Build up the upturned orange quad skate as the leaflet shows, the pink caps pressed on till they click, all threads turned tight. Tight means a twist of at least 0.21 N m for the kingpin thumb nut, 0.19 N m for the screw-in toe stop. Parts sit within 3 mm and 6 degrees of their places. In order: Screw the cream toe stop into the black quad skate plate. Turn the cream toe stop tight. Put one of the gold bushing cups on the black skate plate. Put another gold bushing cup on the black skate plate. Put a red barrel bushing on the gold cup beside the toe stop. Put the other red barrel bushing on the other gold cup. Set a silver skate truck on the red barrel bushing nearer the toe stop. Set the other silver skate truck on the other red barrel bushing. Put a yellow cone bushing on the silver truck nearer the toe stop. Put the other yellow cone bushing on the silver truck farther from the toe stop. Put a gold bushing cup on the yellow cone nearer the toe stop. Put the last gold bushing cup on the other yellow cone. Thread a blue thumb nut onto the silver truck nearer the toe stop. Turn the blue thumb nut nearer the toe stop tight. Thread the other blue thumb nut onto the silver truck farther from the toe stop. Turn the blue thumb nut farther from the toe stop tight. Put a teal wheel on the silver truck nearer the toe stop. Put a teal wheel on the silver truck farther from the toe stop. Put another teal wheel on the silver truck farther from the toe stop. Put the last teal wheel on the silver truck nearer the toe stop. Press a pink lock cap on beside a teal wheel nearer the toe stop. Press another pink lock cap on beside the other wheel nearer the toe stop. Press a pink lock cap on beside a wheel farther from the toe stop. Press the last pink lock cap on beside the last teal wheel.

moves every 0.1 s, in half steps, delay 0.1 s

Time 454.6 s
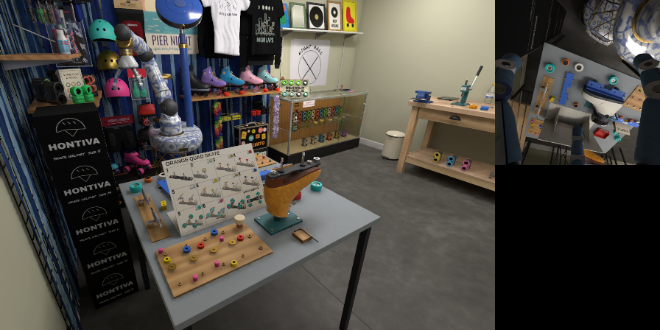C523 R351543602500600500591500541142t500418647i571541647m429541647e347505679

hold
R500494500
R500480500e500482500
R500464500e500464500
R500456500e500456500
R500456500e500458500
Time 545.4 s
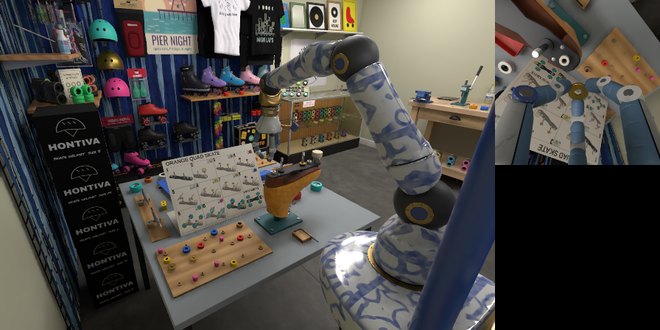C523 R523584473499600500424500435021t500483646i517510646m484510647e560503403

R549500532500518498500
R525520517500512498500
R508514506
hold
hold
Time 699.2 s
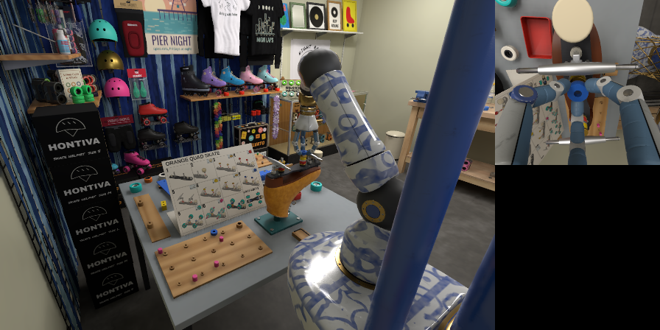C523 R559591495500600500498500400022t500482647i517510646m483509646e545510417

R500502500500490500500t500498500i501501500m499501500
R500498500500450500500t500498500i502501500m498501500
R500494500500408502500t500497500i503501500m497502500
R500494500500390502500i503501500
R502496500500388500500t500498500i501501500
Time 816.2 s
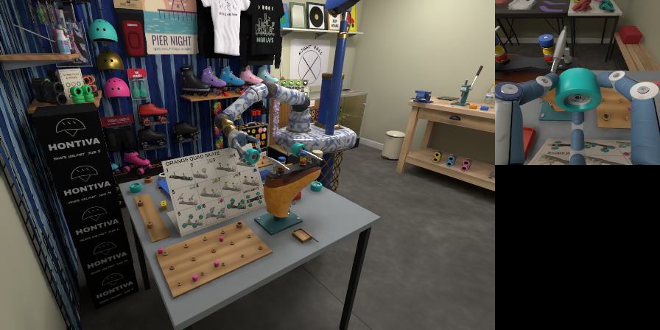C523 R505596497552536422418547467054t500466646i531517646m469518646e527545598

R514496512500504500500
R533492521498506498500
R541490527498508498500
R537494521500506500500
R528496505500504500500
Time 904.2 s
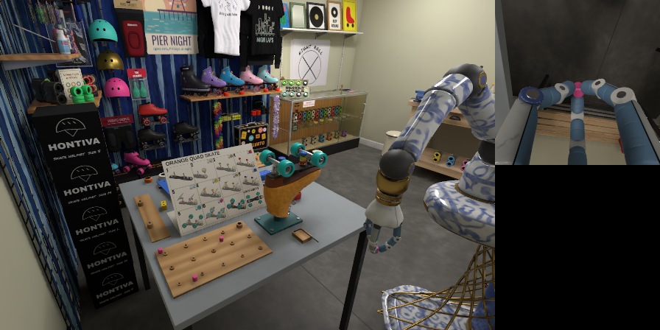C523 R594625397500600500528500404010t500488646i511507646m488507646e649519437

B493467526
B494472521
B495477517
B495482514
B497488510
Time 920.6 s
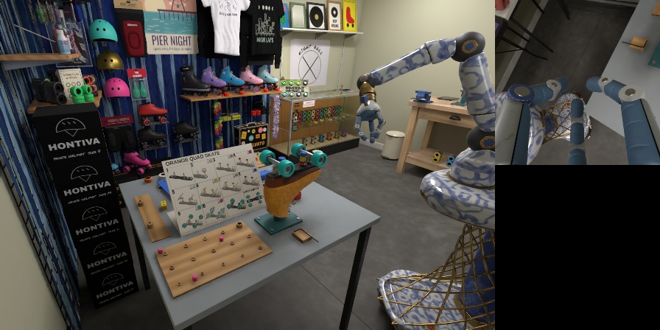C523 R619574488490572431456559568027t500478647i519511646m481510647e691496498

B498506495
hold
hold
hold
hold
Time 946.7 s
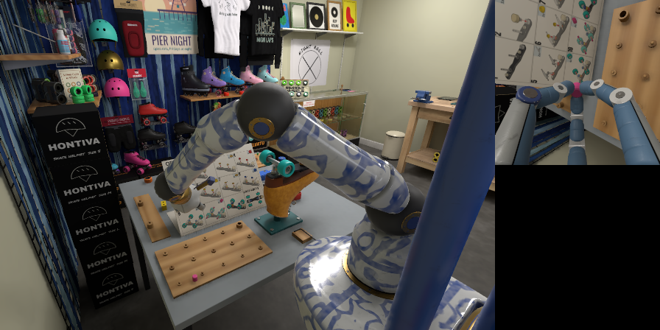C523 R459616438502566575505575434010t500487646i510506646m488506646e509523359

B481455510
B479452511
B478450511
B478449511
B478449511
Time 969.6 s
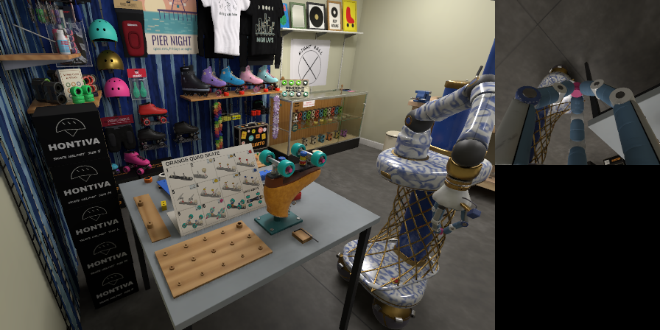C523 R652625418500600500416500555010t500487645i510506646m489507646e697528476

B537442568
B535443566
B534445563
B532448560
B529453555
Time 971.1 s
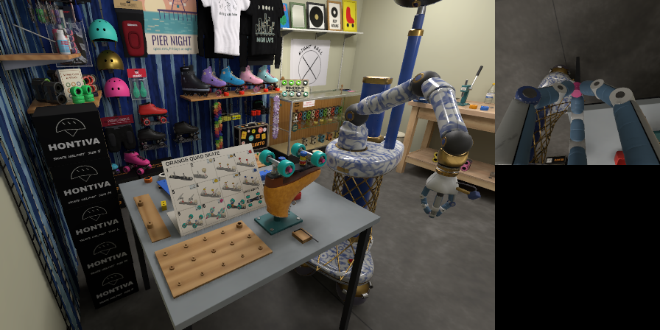C523 R659625439500600500400500509010t500487645i510506646m489507646e673528511

hold
R484494507
R466486515498500498500
R441474524494500496500
R421464529492498494500
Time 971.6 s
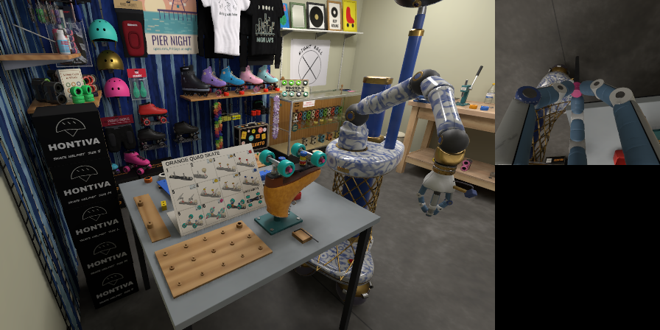C523 R656624440500600500400501510010t500487645i510506646m489507646e671526512

R403452531490498494500
R393444531490498492500
R391440529488498492500
R391438527488500492500
R391436527488500490500
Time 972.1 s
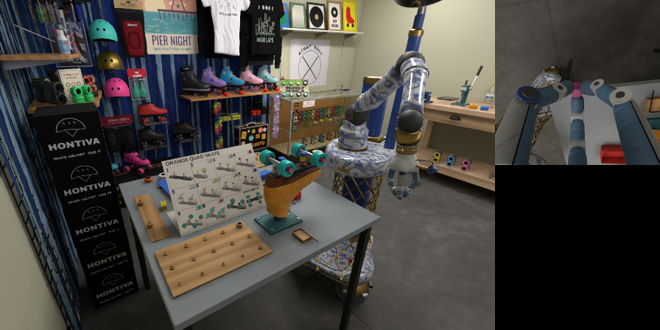C523 R630611449507599489401508507010t500487645i510506646m489507646e656509521

R391436525486498490500
R391436523484498491500e441474528
R389436526484498491500
R391438525484498489500
R389440526482498489500
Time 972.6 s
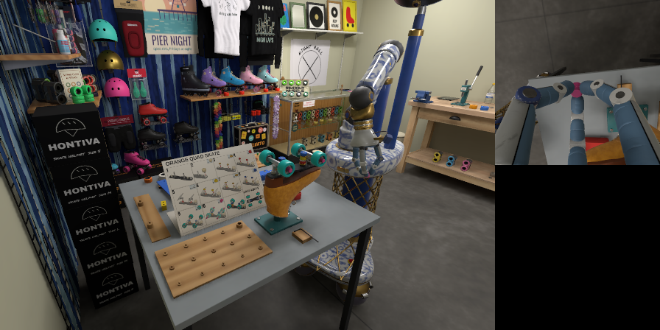C523 R601593457516595475402517504010t500487645i510506646m489507646e639500530

R389442528482498489500
R389444530480498487500
R387448532478498487500
R385450534478498487500
R387454536476498485500e420530493
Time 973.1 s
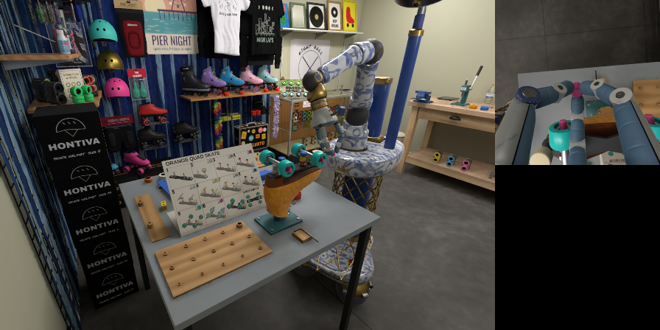C523 R571577465527586458404528498010t500487645i510506646m489507646e621500533

R389462540476498485500e414536495
R409472535478498487500e420534501
R427482530482498489500
R429488530480498489500
R421492537478500487500t500511494m514490491e411536539
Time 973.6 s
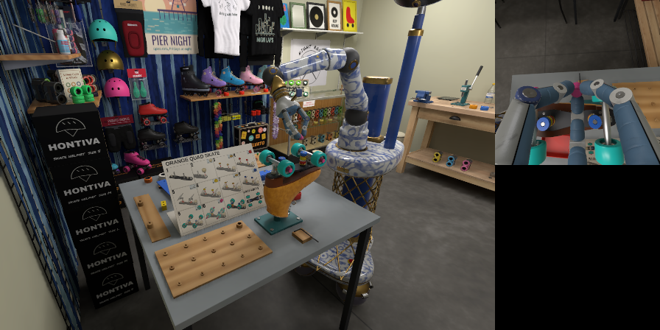C523 R545567475537572442408538489010t500487645i510506646m489507646e599509534

R421498541478500487500e406536563
R427502544476500487500e410542569
R431512548476500487500e412552571
R432522552476500487500e416564571
R436534554474500485500e420578573
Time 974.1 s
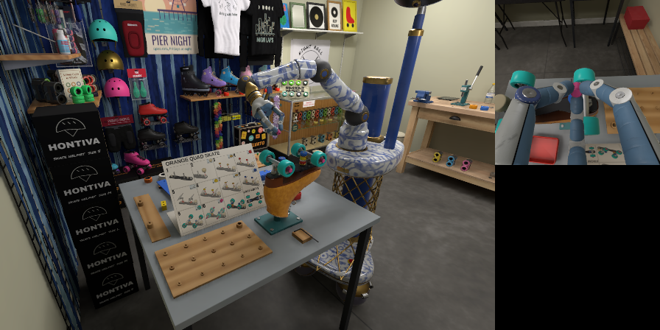C523 R526567487545554429413545478010t500486645i510506646m488506646e576521549

R444544554474500487500e428584572
R458552549478500489500e442582572
R471560543482500491500e456578567
R485568532486500492500e466572563
R495572520492500494500e478564557
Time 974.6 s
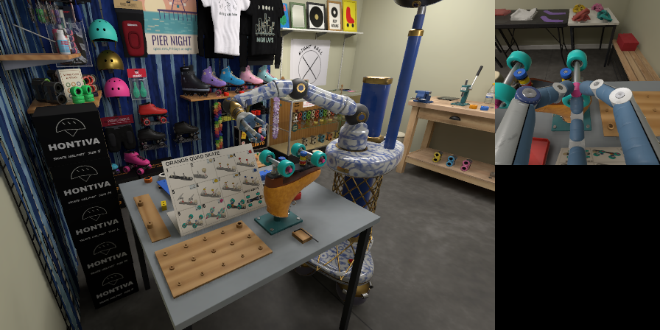C523 R513579501550532420418548468010t500486645i510506646m488506646e559543569

R506564504496500498500e485548544
R514550492e493528530
R512528490e497514516
hold
hold
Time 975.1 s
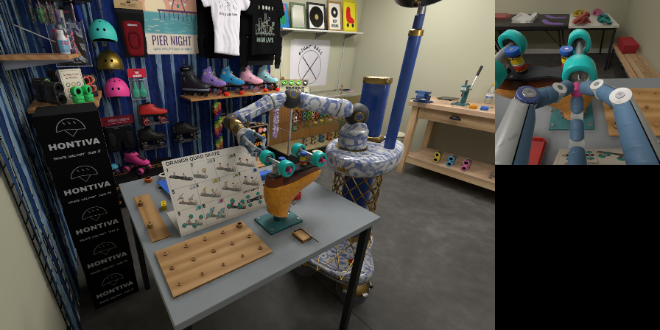C523 R514594502551527419419548465010t500486645i510506646m488506646e556554579

hold
hold
hold
R500498494494500496500i487491492m515492491
R500500488490500494500
R502502486
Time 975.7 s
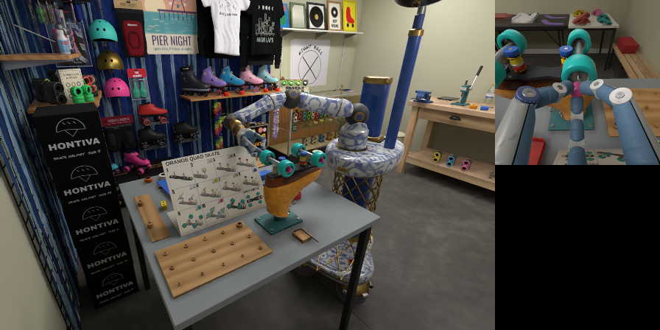C523 R514594501551526418420548465010t500486645i510506646m488506646e555555579

R506502488498500498500
R508502490
R506504492
R504504494
R504504496
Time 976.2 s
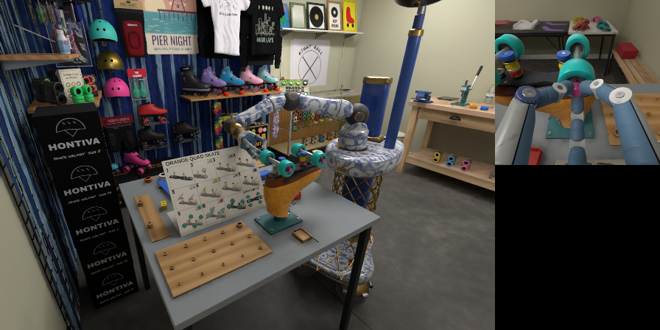C523 R515594498552522418421549463010t500486645i510505646m489506646e555557578

R504502496
R502500496e502502506
hold
hold
Ri486492491m514491491
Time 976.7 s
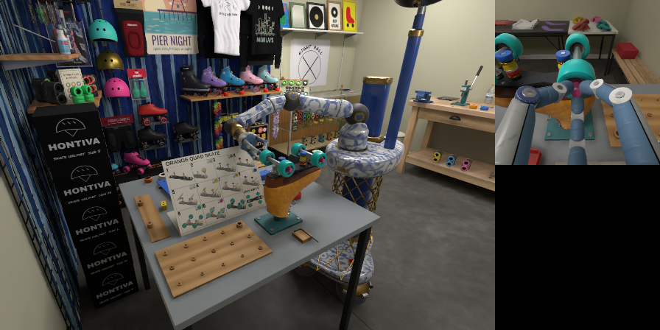C523 R516595497552522417421549463010t500486645i510505646m489506646e555557579

hold
Rt500511495i487493492m513491492
R502500498t500510496i488494494m512492493
R502502498t500509496i490494494m511493493
R500506500t500508496i491495495m510494494
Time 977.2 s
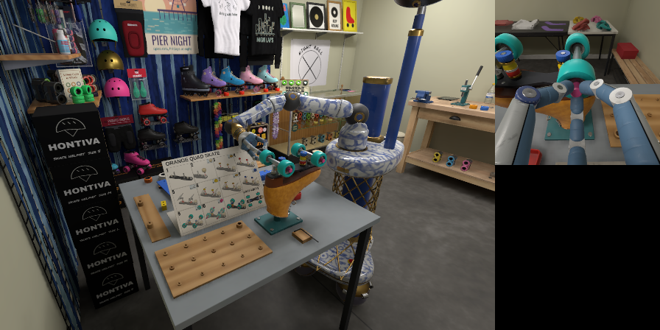C523 R516595497552522417421549463010t500486646i510505646m488506646e555557579

R500506500m509494495
Rm509495495
Rt500508496i491496495
Ri492496496m508495495
Rt500507497
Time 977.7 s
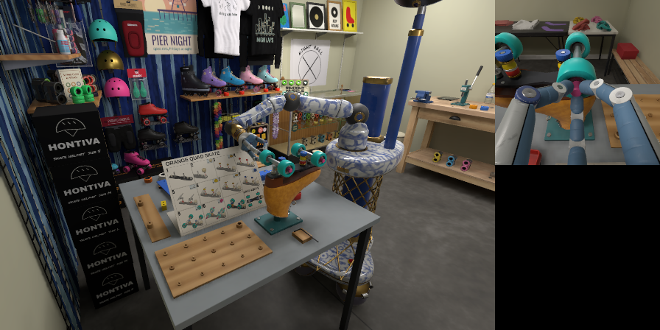C523 R516596497552522417421549463010t500486646i511505646m488506646e555557579

hold
hold
R502502496t500513493i485493491m515491490
R504500494t500520488i476487483m523486482
R506500490t500522487i474486481m526485480
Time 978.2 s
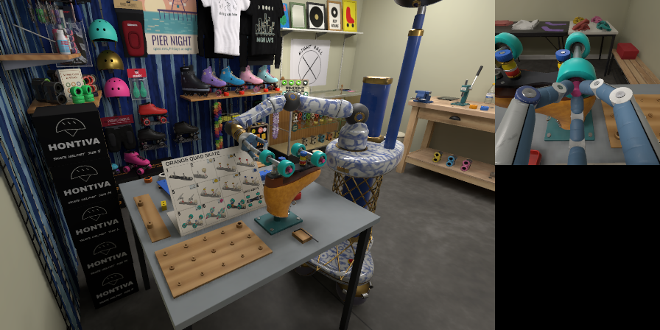C523 R516596497552522417421549463010t500486645i510505646m488506646e555557579

R508502488
R510502486e502498506
R511502484
R510502486
hold
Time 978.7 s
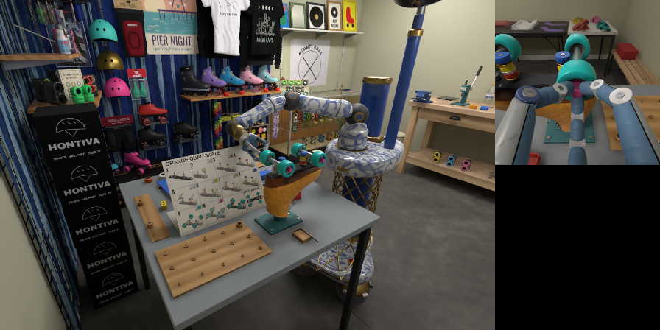C523 R517596495552522417421549463009t500487645i509506645m489507645e555557579

hold
R504500494t500510495i487492492m514491491
R502500498t500499500i499500500m501500500
R502500498i501500500m499500500
Rt500498500i501501500m499501500
Rt500498500i502501500
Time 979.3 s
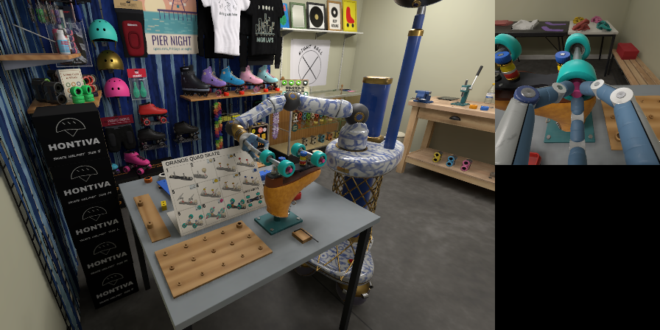C523 R517596495552522417421549463012t500486645i510506645m486508646e555557579

Rt500497500i503501500m499500499
Rt500496501
R500498500i504502501
R496498506t500496502
R492498512t500495502i504502502
R487498522
R485500526t500500501i503501501m499501501
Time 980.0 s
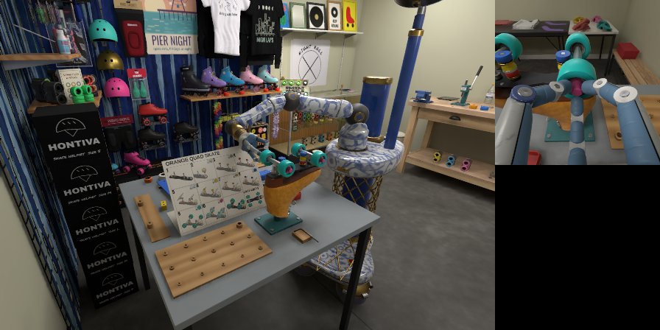C523 R516595497552522418421549463017t500483645i513508646m485508645e555557579

R491500518t500500501
Ri502501500m498501501
R500500500t500499500
Rt500499500i501501500m499501500
R500498502t500497500i503502500m497502500
R494490508t500492500i508504500m493505500
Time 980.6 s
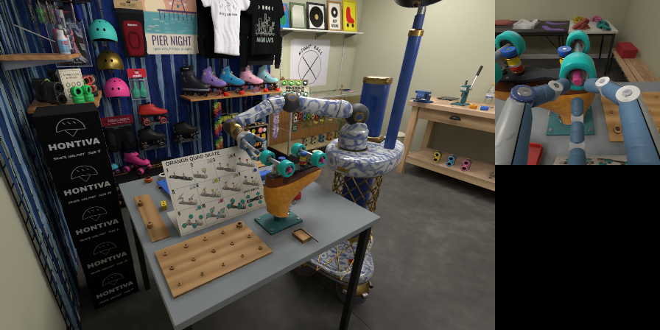C523 R514595500552522417421549463022t500481646i516509646m483509646e555559580

R491480516t500492500i507504500m493504500
R489458520
R489436522
R487420522i501501500
R487414520
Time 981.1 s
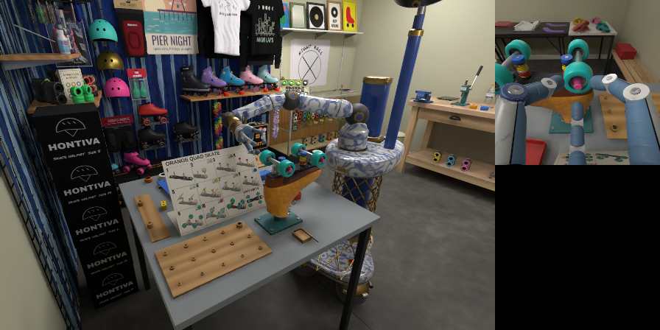C523 R512587505552522417421549464039t500473646i523513646m476514646e555556580

R487428516
R490450512
R494474508
hold
hold
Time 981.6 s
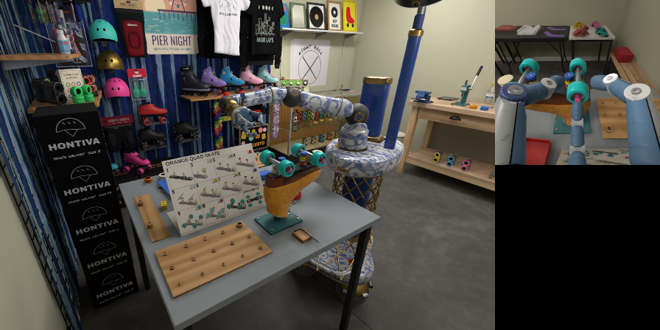C523 R509571509552523418421549464039t500472646i524514646m476514646e556552578

hold
hold
hold
hold
hold
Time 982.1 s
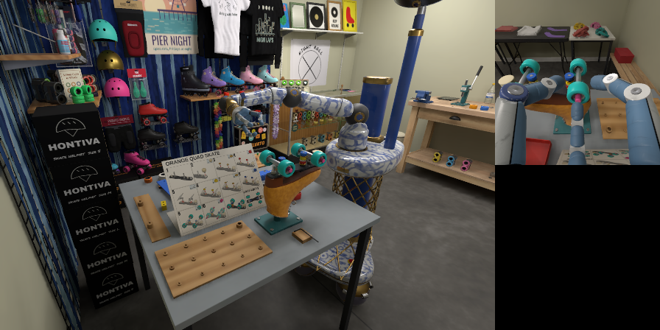C523 R509571509552522417421549463039t500472646i524514646m476514646e556552578

hold
hold
hold
hold
hold
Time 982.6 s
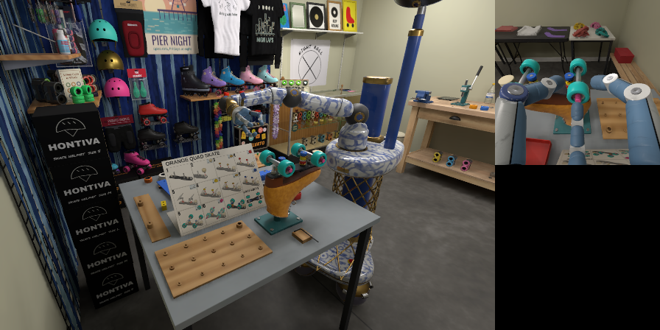C523 R509571509552522417421549463039t500472646i524514646m476514646e556552578

done
